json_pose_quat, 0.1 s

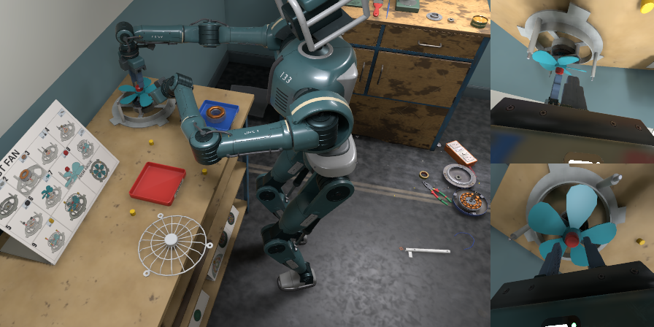R 638 -298 129, 1 0 -100, -62 78 0, 41. L 556 -171 155, 56 -55 -62, 70 72 -1, 0. Base. Camera 299 988 1065, -4 -66 -75, -100 8 -2
{"right": {"position": [0.638, -0.298, 0.129], "rotation": [0.003, -0.330, 0.944, 0.000], "gripper": 0.041}, "left": {"position": [0.556, -0.171, 0.155], "rotation": [0.402, 0.336, 0.835, -0.167], "gripper": 0.000}, "base": [0.000, 0.000, 0.000]}

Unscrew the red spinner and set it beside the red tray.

{"right": {"position": [0.637, -0.299, 0.129], "rotation": [0.003, -0.522, 0.853, 0.001]}}
